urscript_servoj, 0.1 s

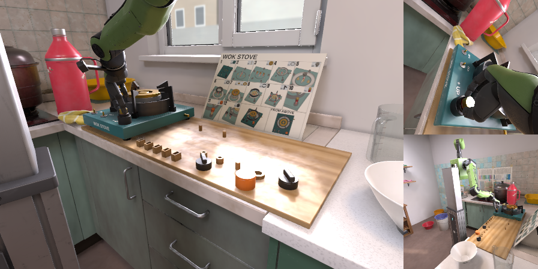R joints -32 32 108 -44 28, 300 -358 911, -5 -20 -98, 99 -13 -2, 20, tips 14 27 124, 24 61 125, 6 63 125, -10 43 56. Torso joints 931. Base. Camera -459 -130 1097, 76 -55 -35, -59 -81 -2
servoj([-0.5601, 0.5631, 1.8789, -0.7725, 0.4939])
rq_move(203)
set_thumb([0.014, 0.027, 0.124])
set_index([0.024, 0.061, 0.125])
set_middle([0.006, 0.063, 0.125])
set_ring([-0.010, 0.043, 0.056])
set_torso([0.931])
set_base([0.000, 0.000, 0.0000])

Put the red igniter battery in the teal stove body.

servoj([-0.5606, 0.5634, 1.8798, -0.7747, 0.4955])
rq_move(193)
set_thumb([0.014, 0.025, 0.124])
set_index([0.024, 0.064, 0.125])
set_middle([0.006, 0.065, 0.125])
set_ring([-0.010, 0.044, 0.056])
set_base([0.000, 0.000, 0.0005])
